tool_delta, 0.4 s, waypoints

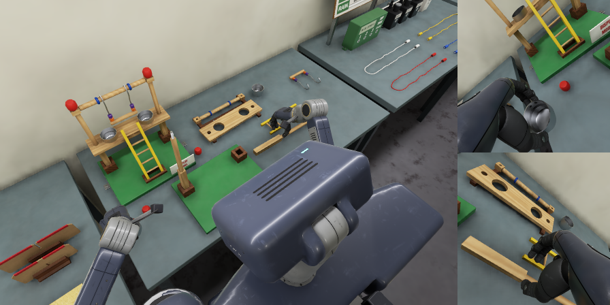R 204 883 755, 0 100 0, -57 0 82, 38, tips 15 20 124, 24 73 125, 6 73 126, -10 40 66, -21 39 60. L -303 821 318, 0 100 0, 61 0 -79, 52, tips 15 -13 124, 23 -80 125, 7 -79 125, -10 -42 56, -22 -42 51. Base. Camera 951, 0 81 59, 100 1 0

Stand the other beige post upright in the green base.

R501500527t500500500m500500500l500500499 L500500500500500500486t501486499i499508499m500506499r500500500l501500500 B500500500
